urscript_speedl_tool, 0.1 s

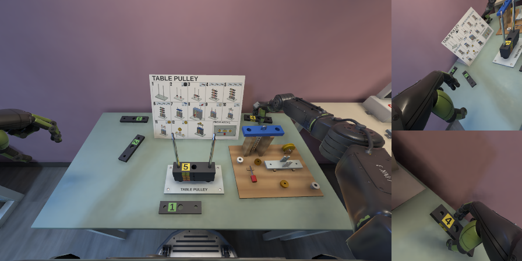R 349 569 597, 3 100 2, -7 -2 100, 56, tips 14 11 124, 23 82 125, 6 82 125, -10 41 66, -22 39 59. L -393 306 213, 0 100 0, -43 0 -90, 53, tips 15 -13 124, 24 -81 125, 7 -81 125, -10 -40 66, -21 -39 59. Base. Head 0 49. Camera 584, 0 75 66, 100 0 0

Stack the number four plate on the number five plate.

speedl(in_tool([0.000, 0.000, 0.000, 0.00, 0.00, 0.00]), a=5) # right
rq_move(132) # right
set_thumb([0.000, 0.000, 0.000]) # right
set_index([0.000, 0.000, 0.000]) # right
set_middle([0.000, 0.000, 0.000]) # right
set_ring([0.000, 0.000, 0.000]) # right
set_little([0.000, 0.000, 0.000]) # right
speedl(in_tool([0.000, 0.000, 0.000, 0.00, 0.00, 0.00]), a=5) # left
rq_move(115) # left
set_thumb([0.000, 0.000, 0.000]) # left
set_index([0.000, 0.000, 0.000]) # left
set_middle([0.000, 0.000, 0.000]) # left
set_ring([0.000, 0.000, 0.000]) # left
set_little([0.000, 0.000, 0.000]) # left
set_base([0.000, 0.000, 0.00])
set_head([0.00, 0.00])
